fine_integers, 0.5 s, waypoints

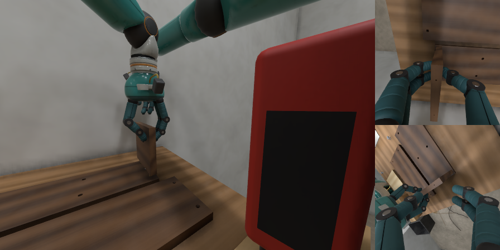R 603 -168 203, -35 23 -91, 73 -54 -42, 54, tips 0 -36 145, 12 35 147, -12 35 146. L 488 -147 127, 6 -4 -100, -1 100 -4, 9, tips 0 13 144, 12 -13 145, -12 -14 146. Base. Camera 172 -52 197, 82 -56 -14, -57 -83 0
60302,-16794,20311,-24484,-12492,2968,5380,0,-3590,14536,1152,3498,14658,-1151,3502,14637,48782,-14734,12682,-152,30818,-643,903,0,1272,14392,1152,-1331,14532,-1151,-1352,14581,0,0,0

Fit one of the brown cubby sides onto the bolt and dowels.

60403,-16748,19989,-24476,-12488,2977,5462,0,-3671,14516,1151,3554,14641,-1152,3565,14621,48780,-14714,11708,-139,30841,-574,0,0,-465,13544,1151,44,14018,-1152,129,13976,6,13,0
